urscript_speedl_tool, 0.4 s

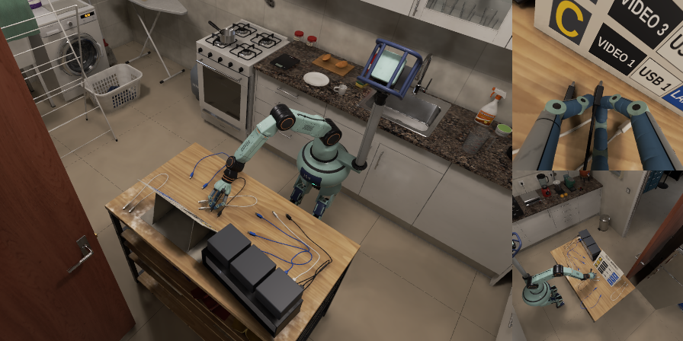R -131 1532 1195, -42 73 -54, -80 -2 59, 6, tips 0 -14 146, 9 6 144, -3 8 143. Base. Camera 1574, 4 72 69, 100 -6 0

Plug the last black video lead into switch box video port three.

speedl(in_tool([0.010, 0.000, -0.014, 0.00, 0.02, 0.00]), a=5)
rq_move(255)
set_thumb([0.000, 0.000, 0.000])
set_index([0.000, 0.000, 0.000])
set_middle([0.000, 0.000, 0.000])
set_base([0.000, 0.000, 0.000])
